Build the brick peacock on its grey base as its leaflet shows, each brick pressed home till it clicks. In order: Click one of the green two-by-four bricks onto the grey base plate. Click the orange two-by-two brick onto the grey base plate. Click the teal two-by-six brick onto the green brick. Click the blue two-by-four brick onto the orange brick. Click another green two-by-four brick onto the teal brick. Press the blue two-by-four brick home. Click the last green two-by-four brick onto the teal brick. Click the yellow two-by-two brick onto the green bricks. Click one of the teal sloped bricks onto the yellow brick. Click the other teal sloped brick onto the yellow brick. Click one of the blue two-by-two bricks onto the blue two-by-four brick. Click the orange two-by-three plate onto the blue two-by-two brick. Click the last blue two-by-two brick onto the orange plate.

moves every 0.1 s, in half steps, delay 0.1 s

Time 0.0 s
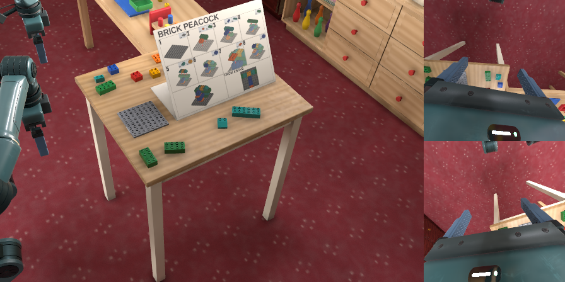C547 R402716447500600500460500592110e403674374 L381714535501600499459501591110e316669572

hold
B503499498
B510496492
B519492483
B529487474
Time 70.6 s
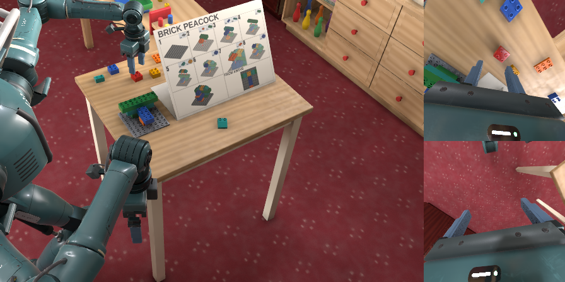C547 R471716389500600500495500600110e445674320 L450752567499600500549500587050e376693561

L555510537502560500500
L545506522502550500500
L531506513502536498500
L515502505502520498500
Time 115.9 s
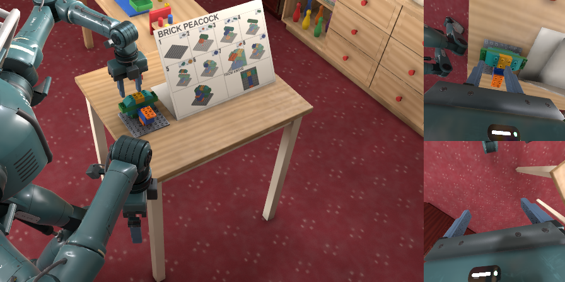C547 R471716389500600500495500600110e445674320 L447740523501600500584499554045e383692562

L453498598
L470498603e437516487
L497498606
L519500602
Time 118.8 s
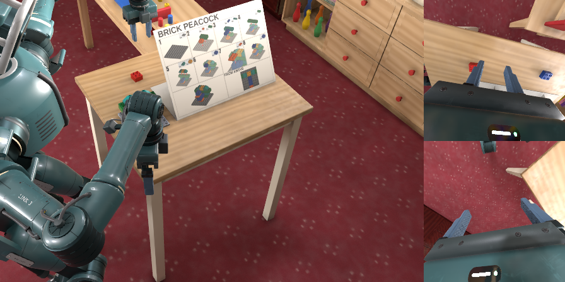C547 R474716421500600500494500600110e449674352 L450740594500600500584500554045e376693592

hold
L515504505498486498505
L533510512498470498500
L553516521497454496500
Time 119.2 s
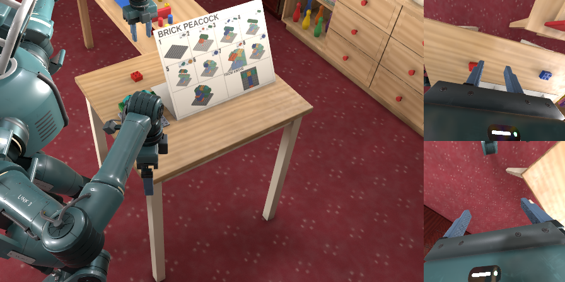C547 R474716421500600500494500600110e449674351 L451740595501600500582499557046e377693592

L567520524497444496500
L574520527495440495500
L576520529497440494500
L577522531499440492500
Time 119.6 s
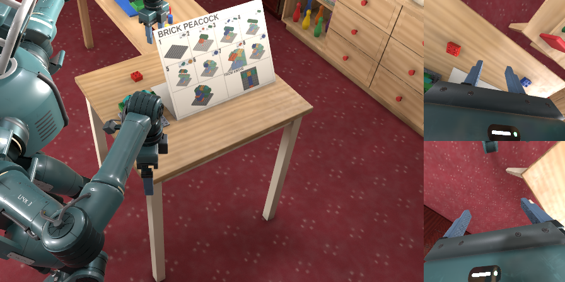C547 R474716421500600500494500600110e449674352 L464744600503600498555500583050e388692593

L579522530499440492500
L577522531499438492500
L577520531501438492500
Re500500500 L577520531501440492500e573498479
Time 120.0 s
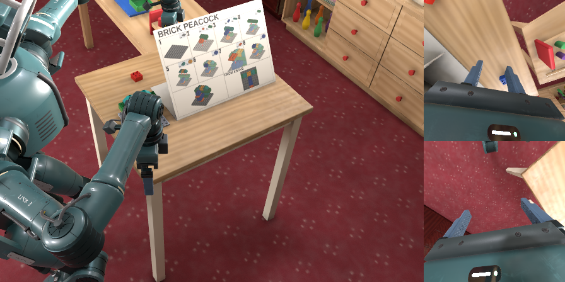C547 R474716421500600500494500600110e449674352 L480748606509600499514500599050e402692591

L577520531501440494500
L570518530503438493500
L562518525505440493500
L544512520505452493500
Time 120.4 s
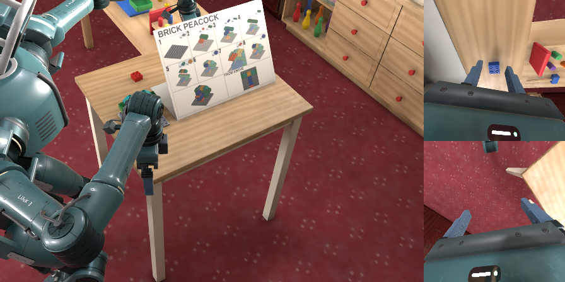C547 R474716421500600500494500600110e449674352 L494752612512599503475500597050e419693585

L529508515503466495500
L514504508502482498500
hold
hold
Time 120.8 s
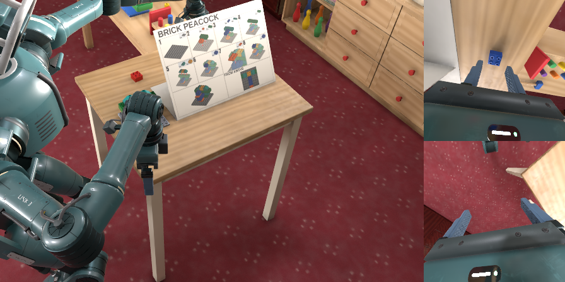C547 R474716421500600500494500600110e449674352 L502755616514599509446500584050e426694581

L500500502500500500500
hold
hold
hold
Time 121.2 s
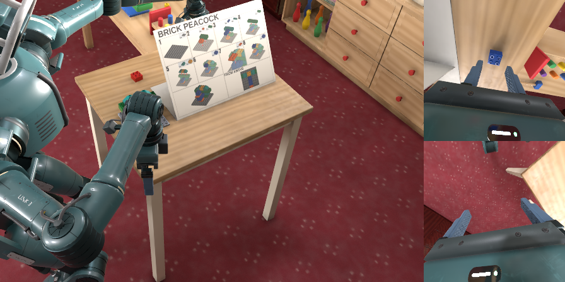C547 R474716421500600500494500600110e449674352 L503755616514599510445500584050e427694580

L498516500500498500500
L498532500
L498540500500498500500
L500536500
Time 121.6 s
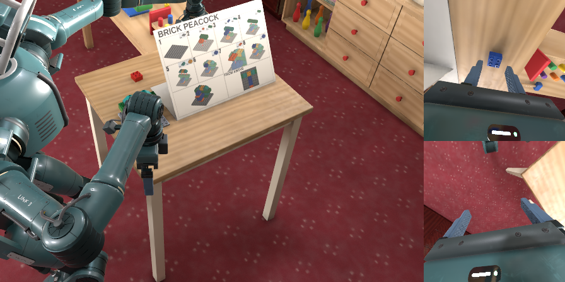C547 R474716421500600500494500600110e449674352 L502758616514599510445500583050e427696580

L500528500
L500522500
hold
L500504500
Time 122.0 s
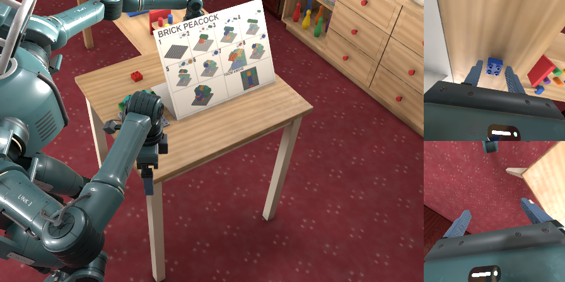C547 R474716421500600500494500600110e449674352 L502764616514599510444500583050e427698580

hold
L500500500500500500460
L500500500500500500460
L500500500500500500460
L500500500500500500460
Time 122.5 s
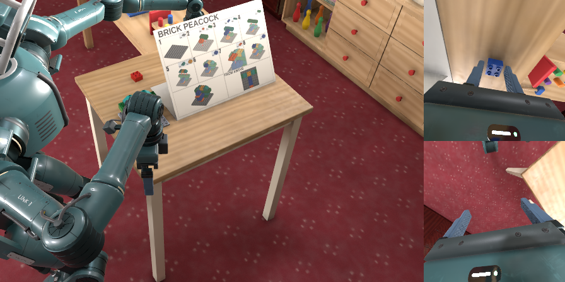C547 R474716421500600500494500600110e449674352 L502765616514599510444500583040e428699580

hold
hold
hold
hold
L498482498
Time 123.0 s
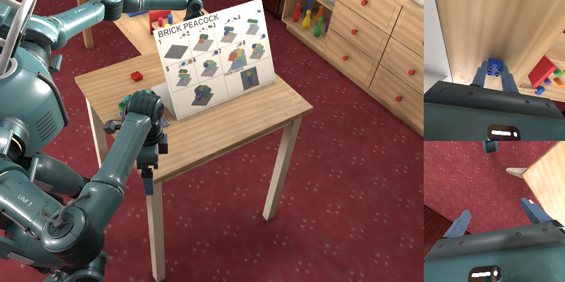C547 R474716421500600500494500600110e449674352 L502765616514599510444500583031e428699580

L493460495500502500500
L477442484500508500500e454466529
L458436469500516500500
L437446455500524500500
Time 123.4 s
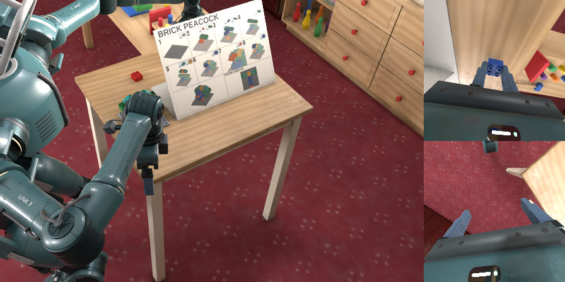C547 R474717421500600500494500600110e449674352 L499756614514598510448499585031e423695583

L423458445500528500500
L418470438498530502500
L417474434498532502500
L417474434498532502500
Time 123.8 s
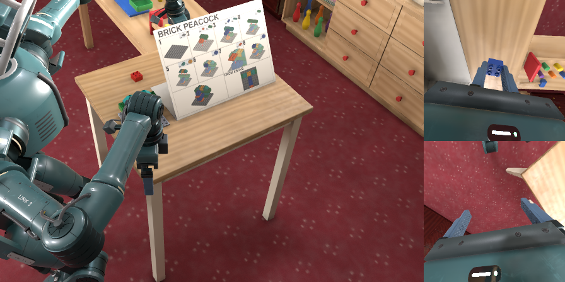C547 R474716421500600500494500600110e449674352 L483748602516598507466499594031e402692591

L417474434498530500500
L420472429498530500500
L424470426500528502500
L430466425500526502500
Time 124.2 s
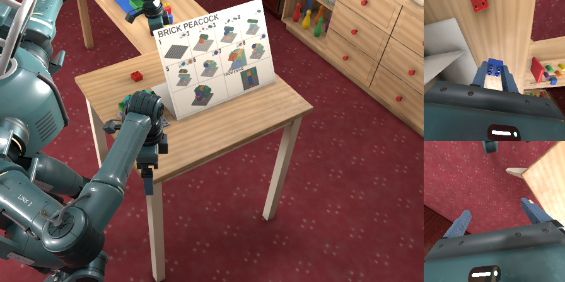C547 R474716421500600500494500600110e449674352 L466742587517598503487499599031e384692593

L433464423498524502500
L441460419498522500500
L448458416498520500500
L456454413498518502500
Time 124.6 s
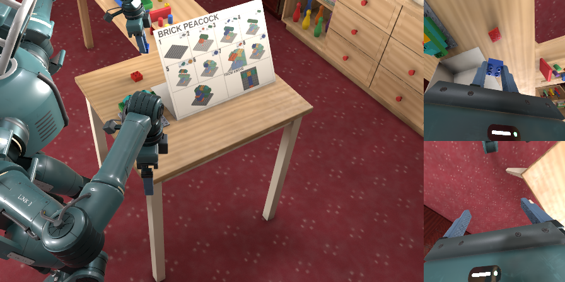C547 R474716421500600500494500600110e449674352 L455735572518598501502499600031e374693592

L463452409500516502500
L473450407500516502500
L479448406498516500500
L488452403498520500500
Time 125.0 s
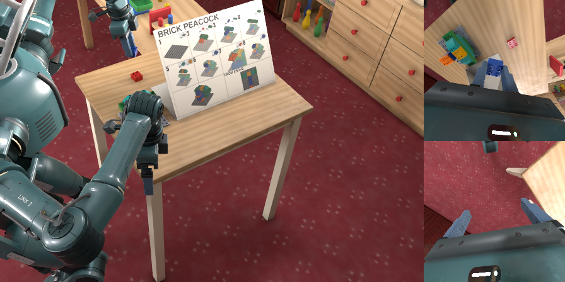C547 R474716421500600500494500600110e449674352 L446723551517599499515499599031e377692592

L498460399498526500500
L514480398500538502500e600462492
L526504400498548502500
L541534413498556500500
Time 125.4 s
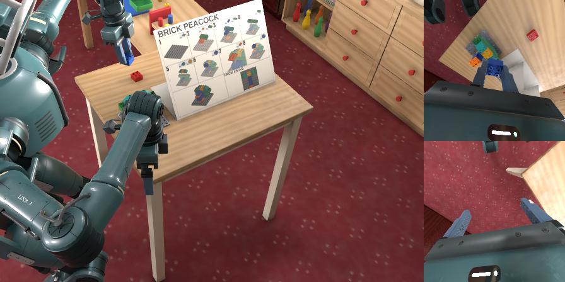C547 R474716421500600500494500600110e449674352 L447717530516599495537499593031e394687592

L550560426498560500500
L552574442498560500500
L550578452498554500500
L540576464498544498500
